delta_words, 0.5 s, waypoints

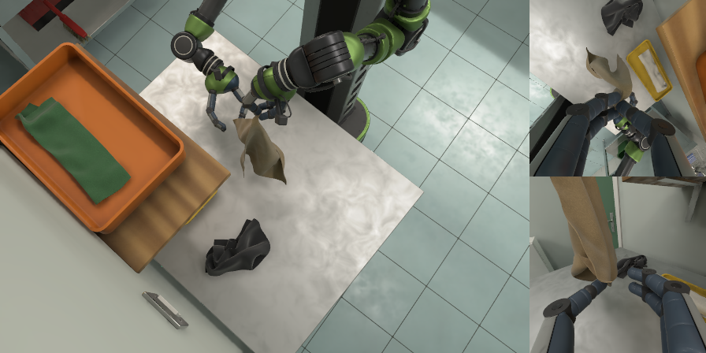R -95 1138 486, 21 20 -96, -98 0 -22, 28, tips 0 -23 145, 12 22 146, -12 22 147. L -13 929 426, -24 97 -2, -97 -25 -8, 0, tips 0 6 145, 12 -4 148, -12 -3 147. Base. Camera 2141, 0 96 28, 100 0 0

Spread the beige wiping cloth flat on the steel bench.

R right 0 tipaway 0 open 1t500500500i500500500m500500500 L right 0t500475485i500522488m500521488 B500501500
